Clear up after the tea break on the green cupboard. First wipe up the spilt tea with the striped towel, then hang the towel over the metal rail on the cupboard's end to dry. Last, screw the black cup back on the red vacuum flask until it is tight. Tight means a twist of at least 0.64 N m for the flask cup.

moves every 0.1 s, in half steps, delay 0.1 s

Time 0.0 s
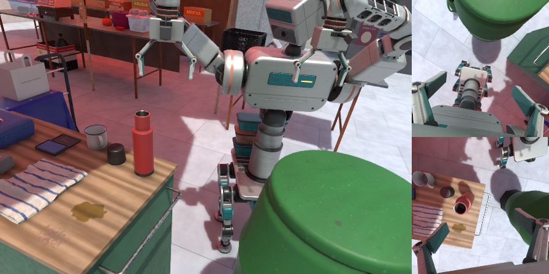C530 R472569464500600500600500503144e460531542 L600567471500600500400500497144e677523498

hold
R499508498e507496502 L499506498
R501524496502500499500e516496503 L501522496502500499500e501520491
R500544494e525502504 L500544494e503538484
R501560491503500501500e527514504 L501562491503500501500e506552475
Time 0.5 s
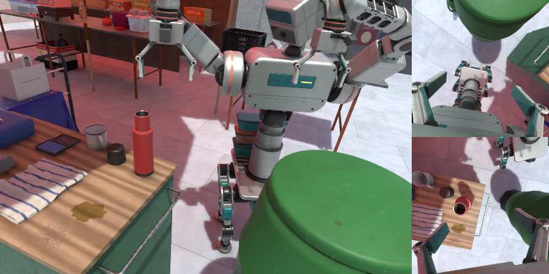C530 R472572463500600501600500503144e461531543 L600569471500600500400500497144e677524497

R500568494503500501500e525524504 L500570494503500501500e510560469
R501562497e522528503 L501562497e509558470
R500556500e521528506 L500556500e507556470
R501548502e521528506 L501548502e506550475
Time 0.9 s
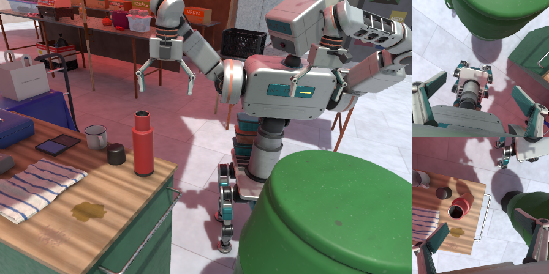C530 R472584462500600502600500503144e465534543 L600581470499600502400499497144e679534492

R499544503e527526510 L499544503e504548475
R499532504497500499500e534522514 L500532506498500501500e504542480
R499514509e538508519 L499516509497500499500e501528489
R499498509e531496517 L501500508
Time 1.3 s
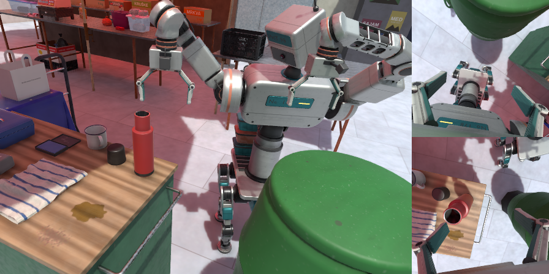C530 R472591462500600501600500503144e469539545 L600588470499600501400499496144e680543488

R501494508498500501500 L500496506497500499500
L499498504
hold
hold
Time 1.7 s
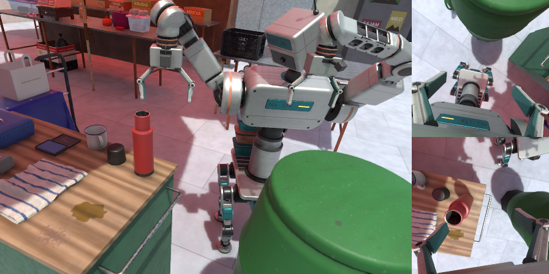C530 R472590464500600499600500503144e473539547 L600587472500600499400500496144e680544488

R482500508500490500460e486512507
R458496525498476501460e469528521
R425500540497454503460e448548535
R400508547497438503460e451550542
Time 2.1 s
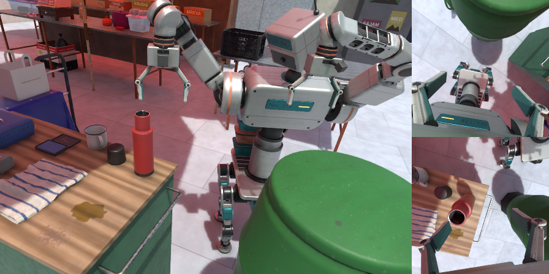C530 R468590466500600499599500512124e471541549 L600587472500600500400500496144e680544488

R385518541498424505460e460544539
R378526533498418507460
R381540517496416508473
R382552502497416510500
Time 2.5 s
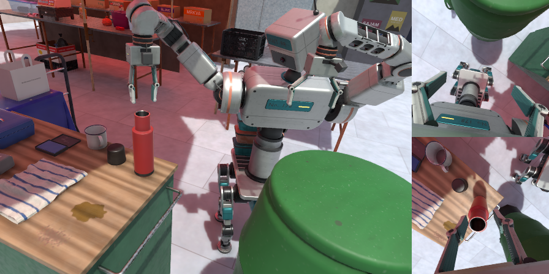C530 R449593473499600496584503554060e463549556 L600587472500600500400500496144e680544488

R387562486497414510500
R390568476498414511500
R392574469498414511500
R392576467498414513500
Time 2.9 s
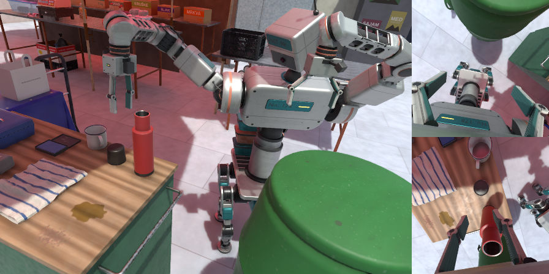C530 R429603471497600492546508588060e458556555 L600587472500600500400500496144e680544488

R391576466498416513500
R393576465498416513500
R393576467497416516500
R393576467497414516500
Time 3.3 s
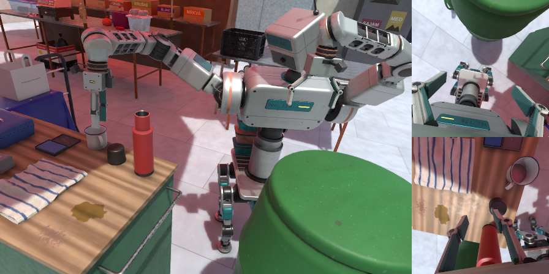C530 R410617465496599489496510599060e452564547 L600587472500600500400500496144e680544488

R393574465498414518500
R395574464500416517500
R402570468500424517500
R410564472499432515500
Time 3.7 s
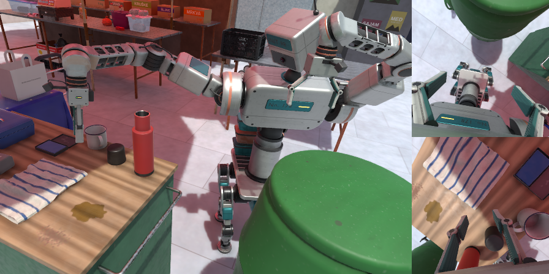C530 R392629459494599486447509584060e447573537 L600588471500600500400500496144e680544488

R419558475499438515500
R430556480498448513500
R438558481498454513500
R448568484499462511500
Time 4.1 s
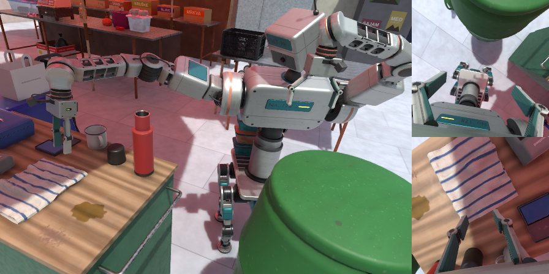C530 R379640455492598483420504559060e446581524 L600588471500600500400500496144e680544488

R459582486499470509500
R471588489500480506500
R483578493
R492554496499496503500
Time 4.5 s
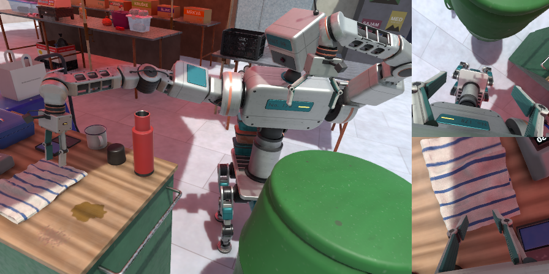C530 R372654453491598482410500544060e446590516 L600588471500600500400500496144e680544488

R497528499
hold
hold
hold
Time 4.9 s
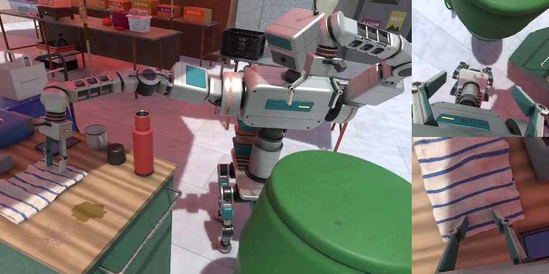C530 R372659453490598481410500544060e446593516 L600587472500600500400500496144e680544488

hold
R500502500
R500508500
R500512500
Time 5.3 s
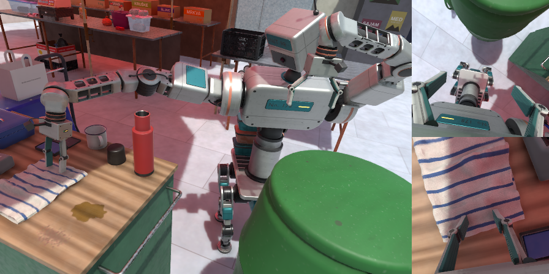C530 R372659453490598481410500544060e446593516 L600588472500600500400500496144e680544488

R500514500
R500514500
R500514500
R500514500
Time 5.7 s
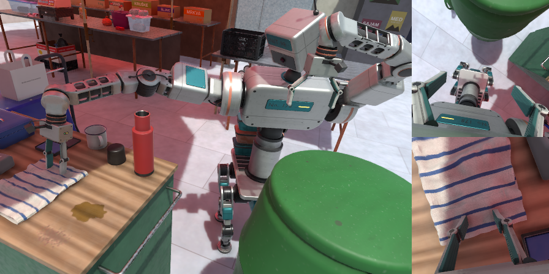C530 R372662453490598481410500544060e445594516 L600588471500600500400500496144e680544488

R500500500
hold
R498500501
hold
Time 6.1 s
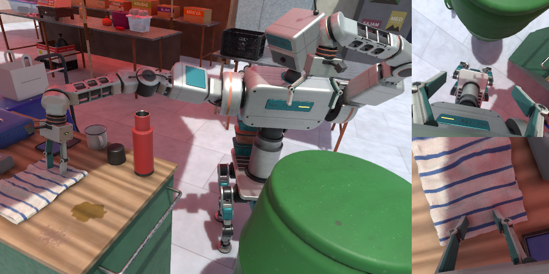C530 R372662453491598481410500544060e445594516 L600588471500600500400500496144e680544488

hold
hold
R500504500500500500460
R500506500500500500490
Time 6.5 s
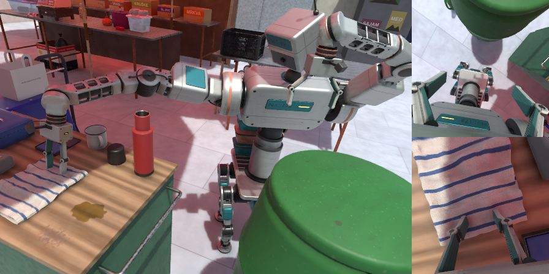C530 R372662453490598481410500544060e445594516 L600588471500600500400500496144e680544488

R500506500500500500490
R498506501500500500490
R498506501500500500490
R498506501502500499490
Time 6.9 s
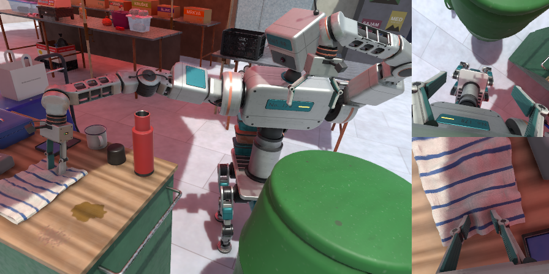C530 R372662453491598481410500544049e445594516 L600588472500600500400500496144e680544488

R498506501502500499490
R498506501501500502490
R500506500500500500490
R500506500500500500490
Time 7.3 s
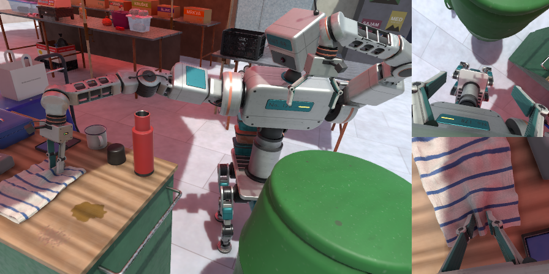C530 R372662453490598481410500544026e446594515 L600588471500600500400500496144e680544488

R498506501500500500490
R498504501500500500490
R498504501500500500492
R498502501500500500495
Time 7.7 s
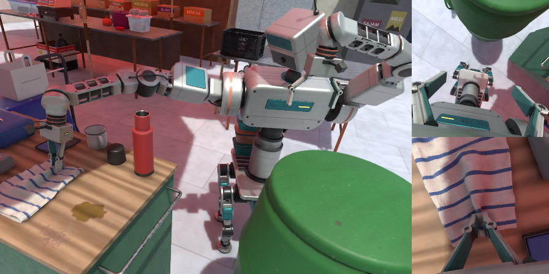C530 R372662453491598481410500544007e445594516 L600588471500600500400500496144e680544488

R500502500
hold
hold
R509486490498502501500
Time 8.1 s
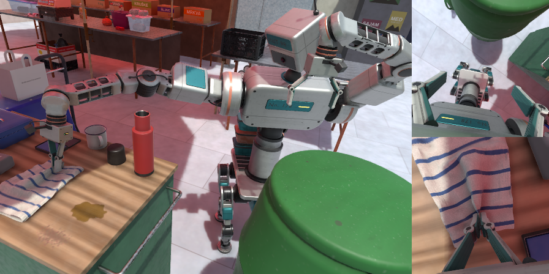C530 R372662453491598481410500544003e445594516 L600588472500600500400500496144e680544488

R520468478496506499500
R536442462490510497500
R545422453490514495500
R553408446487516494500
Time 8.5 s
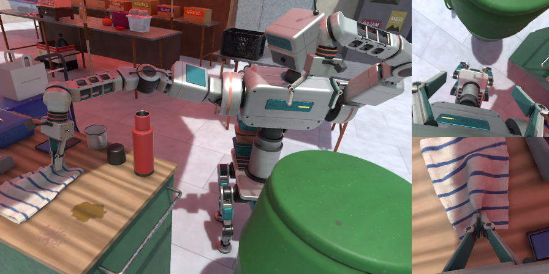C530 R376656449491597478412502547003e445591518 L600587471500600500400500496144e680544488

R555404443487516494500
R558406442485518494500
R561408439485520493500
R568416434483524487500
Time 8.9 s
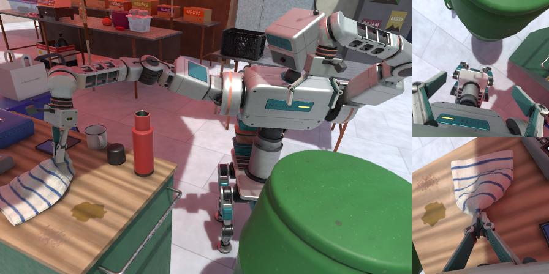C530 R385639439491595471418509556003e447582520 L600588471500600500400500496144e680544488

R577426427480530479500
R589440421479538469500
R599456413476544462500
R602482410476550453500e496512501
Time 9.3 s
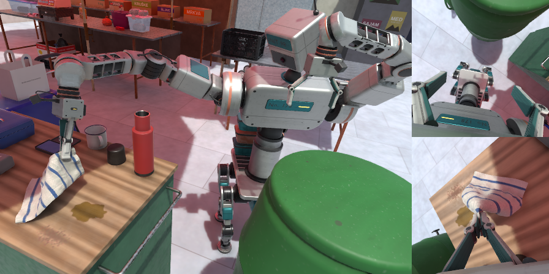C530 R399627426497592462432526569003e450576520 L600588471500600500400500496144e680544488

R595512414474550450500e486528507
R565552437479542457500e476548517
R533586461485528467500e474560515
R502606487491516480500
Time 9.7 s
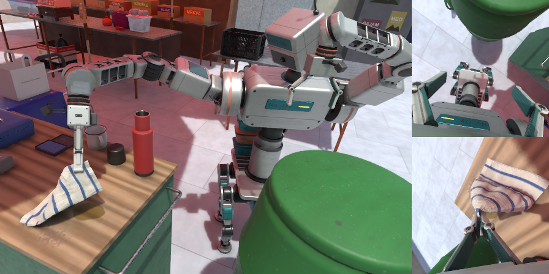C530 R414630412508586449463550579003e449579520 L600588471500600500400500496144e680544488

R482614502494506489500
R472614510
R468608513496500499500
R474588511
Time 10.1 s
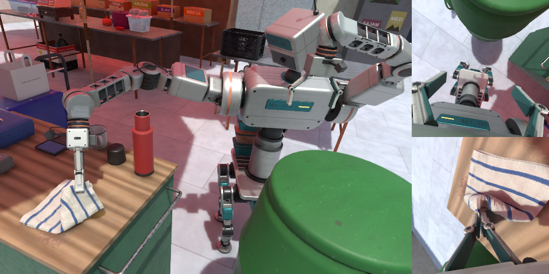C530 R412649412511584446470555578003e445589521 L600587471500600500400500496144e680544488

R480566509
R489536504
hold
hold
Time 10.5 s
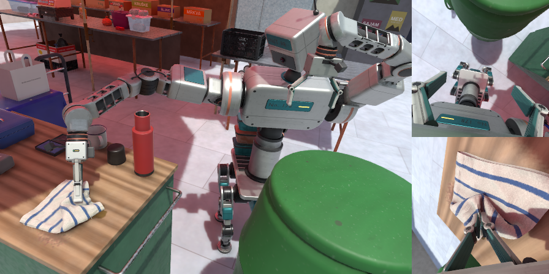C530 R408660413511583445470556578003e443595522 L600587471500600500400500496144e680544488

hold
R503502503499500498500
R518504511502498495500
R539506521504498488500
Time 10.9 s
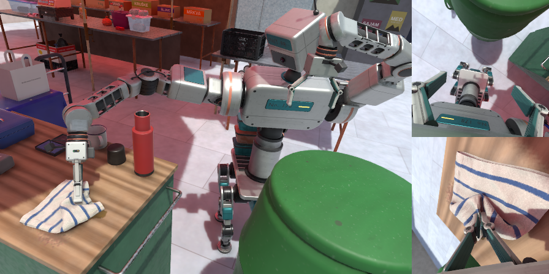C530 R409660414512583445470556577003e443595522 L600588471500600500400500496144e680544488

R563506518505496484500
R580506506501496478500
R586506481496494476500
R579506458488494479500
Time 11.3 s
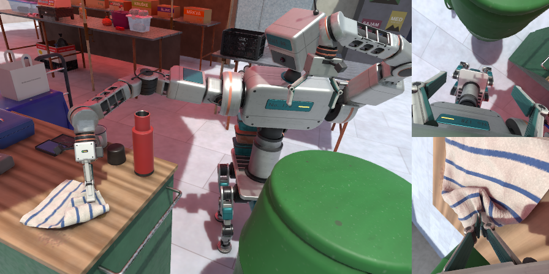C530 R420661416521582447474557578003e442597526 L600588472500600500400500496144e680544488

R551506434483498487500
R518506422479502494500
R473506429480504505500
R438504449486506513500
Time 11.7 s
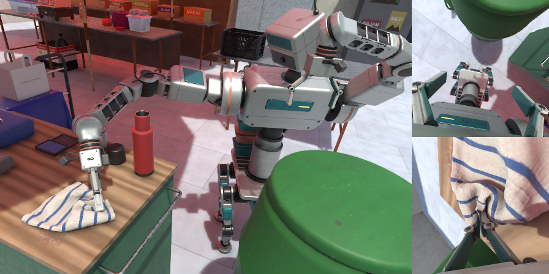C530 R427662405527575439478566572003e443597521 L600587472500600500400500496144e680544488

R415502480494508521500
R408504510503510522500
R415506542512508521500
R429506564517506518500
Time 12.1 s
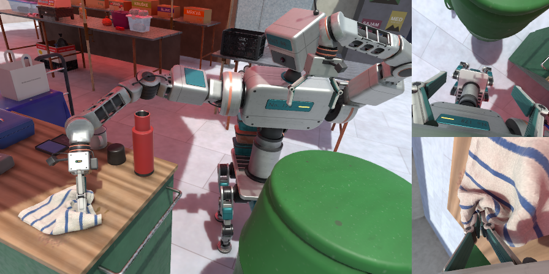C530 R415662402517575437474565571003e445596515 L600588471500600500400500496144e680544488

R460508581520502510500
R494508587524500502500
R535508577521496493500
R564506558518494483500
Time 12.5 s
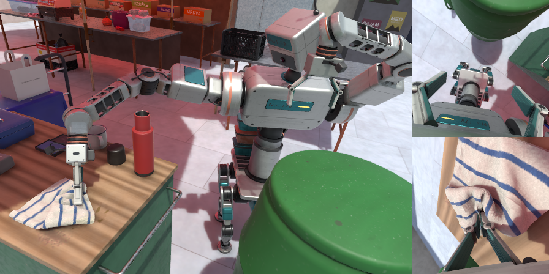C530 R409662414512583445471556578003e444594521 L600588471500600500400500496144e680544488

R584504528509494478500
R590500499502494476500
R589498470494494477500
R577496448487496479500
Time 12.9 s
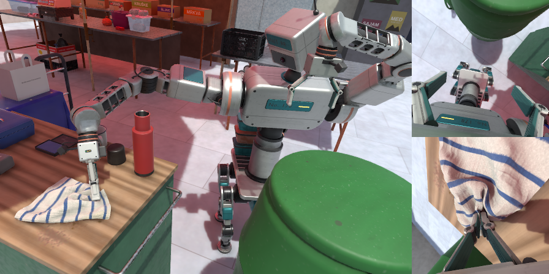C530 R423662418524582449475556579003e442595528 L600588472500600500400500496144e680544488

R554494429482498485500
R526494417478500491500
R490498417477504501500
R458506428480506509500
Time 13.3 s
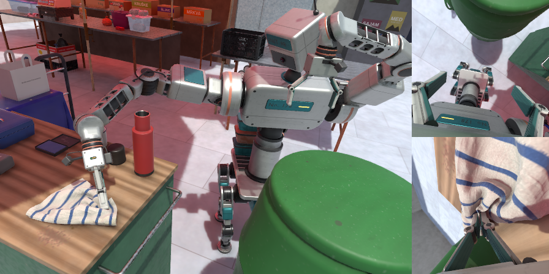C530 R431661406531574441479566572003e443595522 L600587472500600500400500496144e680544488

R428508451485508518500
R413508475492510520500
R408506502500510523500
R409506525506510523500
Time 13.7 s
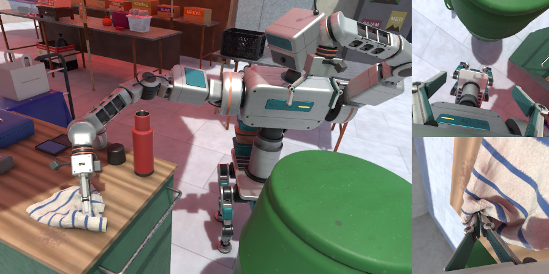C530 R420662398521572434476569568003e446596513 L600587471500600500400500496144e680544488

R419508549513506521500
R435510569518506517500
R462510585522502509500
R489512592524500502500
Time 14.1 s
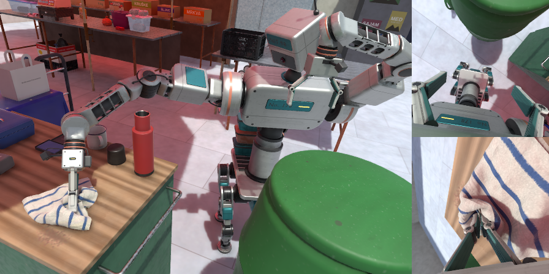C530 R407662406510578439471561573003e446595514 L600588471500600500400500496144e680544488

R525512585525498493500
R558510569521496487500
R582506542514494480500
R594504516506492475500
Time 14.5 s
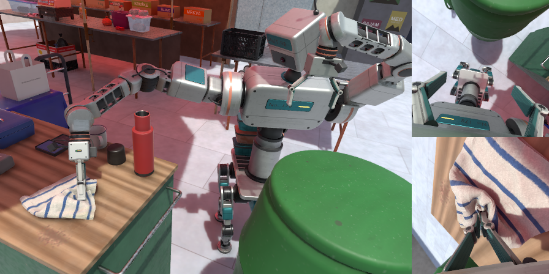C530 R411662419514584448472554580003e444592524 L600588471500600500400500496144e680544488

R595500488500492475500
R593498468493494475500
R576496444487496479500
R558494427482498483500
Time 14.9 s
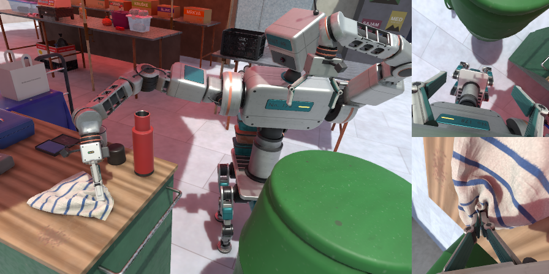C530 R427662416527581448477558578003e443593527 L600588472500600500400500496144e680544488

R537494424480500490500
R523496433483500493500
R513496458488500496500
R506498479
